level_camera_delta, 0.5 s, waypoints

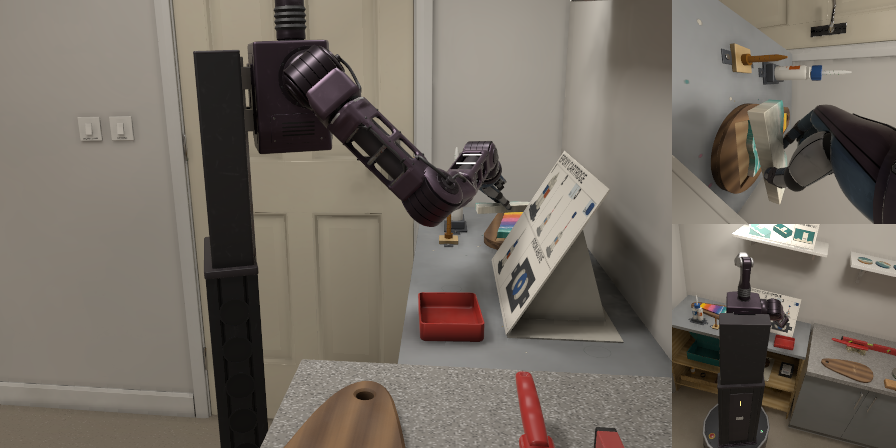R 390 349 1458, 66 74 16, -21 -2 98, 17, tips 13 18 104, 12 58 106, 6 37 53, -8 35 48, -18 35 43. Base. Camera 1330, -1 26 97, 100 3 0

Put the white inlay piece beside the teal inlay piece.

R560556537498530499485t501515497i502485496m500500500r500500500l501499501 B500500500
